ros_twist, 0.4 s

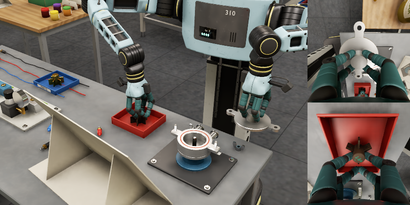R 387 -165 44, 2 18 -98, -99 13 0, 17, tips 19 -17 130, 19 17 130, -19 5 127, -19 -5 127. L 408 222 179, 0 0 -100, 99 -13 0, 13, tips 19 15 129, 19 -15 130, -19 -14 129, -19 14 129. Base. Camera 1302 406 756, -74 -42 -52, -49 87 -1

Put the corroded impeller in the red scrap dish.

right_twist: {linear: {x: 0.002, y: -0.001, z: -0.007}, angular: {x: 0.00, y: 0.00, z: 0.00}}
right_gripper: {position: 0.018}
right_thumb: {thumb_x: 0.000, thumb_y: -0.066, thumb_z: 0.029}
right_index: {index_x: -0.003, index_y: 0.102, index_z: 0.063}
right_middle: {middle_x: 0.000, middle_y: 0.071, middle_z: 0.046}
right_ring: {ring_x: 0.000, ring_y: -0.071, ring_z: 0.046}
left_twist: {linear: {x: 0.000, y: 0.000, z: 0.000}, angular: {x: 0.00, y: 0.00, z: 0.00}}
left_gripper: {position: 0.000}
left_thumb: {thumb_x: 0.000, thumb_y: 0.000, thumb_z: 0.000}
left_index: {index_x: 0.000, index_y: 0.000, index_z: 0.000}
left_middle: {middle_x: 0.000, middle_y: 0.000, middle_z: 0.000}
left_ring: {ring_x: 0.000, ring_y: 0.000, ring_z: 0.000}
cmd_vel: {linear: {x: 0.000, y: 0.000}, angular: {z: 0.000}}
